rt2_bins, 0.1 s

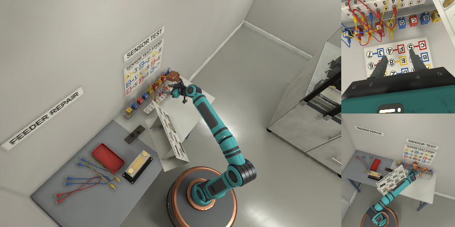R 738 -219 242, 83 9 -55, -13 99 -3, 60. Camera 302 538 1339, 22 -48 -85, -77 -62 15

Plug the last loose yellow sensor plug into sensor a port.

0 121 141 144 122 138 120 117
